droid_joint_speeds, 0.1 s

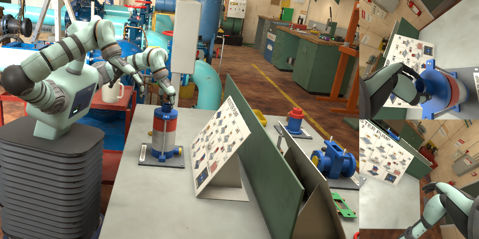R joints 153 98 -92 109 138 -120 95, 470 -331 355, -1 0 -100, 97 -26 -1, 81, tips 13 -23 96, 18 100 97, 3 101 98. L joints 126 36 -71 89 115 -105 83, 543 -48 230, -2 20 -98, -89 45 11, 21, tips 14 -16 104, 16 -60 105, 6 -38 53. Torso joints 126. Base. Camera 849 -1354 690, -17 92 -36, 97 22 10

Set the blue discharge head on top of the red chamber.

[0.01, 0.00, 0.00, 0.01, 0.01, -0.01, 0.01, 0.00, 0.000, 0.000, 0.000, 0.000, 0.000, 0.000, 0.000, 0.000, 0.000, 0.01, 0.01, 0.02, 0.01, 0.03, -0.01, -0.04, 0.93, 0.000, 0.000, 0.000, 0.000, 0.000, 0.000, 0.000, 0.000, 0.000, 0.001, 0.000, 0.000, 0.00]
